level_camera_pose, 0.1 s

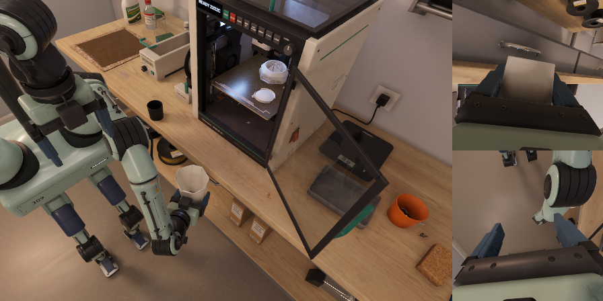R -246 398 330, 0 100 0, 68 0 73, 94. L -53 799 463, 27 34 90, -96 0 28, 81. Camera 1558, 5 77 63, 100 -7 0
R438600333500600500568500573094 L487700366527534590404500528081

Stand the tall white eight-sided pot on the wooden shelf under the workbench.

R438607333500600500568500573094 L487707366527535590404500528076
